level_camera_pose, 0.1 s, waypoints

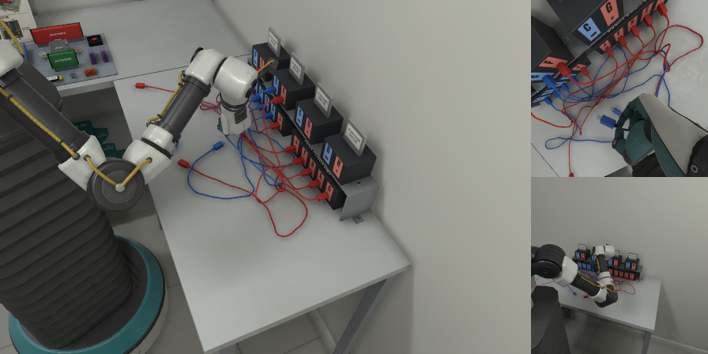R -64 671 813, -47 51 72, 45 84 -30, 0, tips 17 38 106, 19 52 108, 7 45 62, -10 43 56, -22 42 51. Base. Camera 825, 4 75 66, 100 -6 0
R484668453453551572545584470000t500500500i500500500m500500500r500500500l500500500 B500500500

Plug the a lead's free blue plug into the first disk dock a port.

R473665481446521581517597486001t501504498i501495497m500499501l501499501
